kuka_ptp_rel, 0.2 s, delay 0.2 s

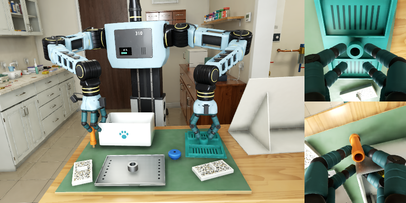R joints 84 16 -100 77 -93 78 66, 507 -37 93, 0 -1 -100, -100 8 0, 10, tips 18 -10 130, 19 16 131, -19 11 130, -19 -4 127. L joints 63 75 -83 107 -102 73 129, 421 359 61, 1 -1 -100, -10 100 -1, 27, tips 19 22 131, 19 -22 131, -19 -22 131, -19 21 131. Torso joints 779. Base. Camera 1170 359 416, -93 -24 -29, -24 97 -4

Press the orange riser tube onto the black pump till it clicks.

R: PTP_REL {A1 3.28, A2 -1.06, A3 2.52, A4 1.02, A5 2.69, A6 3.92, A7 1.83}
R: GRIP(0.0)
R: SET_middle({middle_x 0.0, middle_y 0.6, middle_z 1.0})
R: SET_ring({ring_x 0.0, ring_y -1.2, ring_z 1.4})
L: PTP_REL {A1 -0.01, A2 -0.03, A3 0.00, A4 -0.11, A5 0.04, A6 -0.03, A7 -0.09}
L: GRIP(27.8)
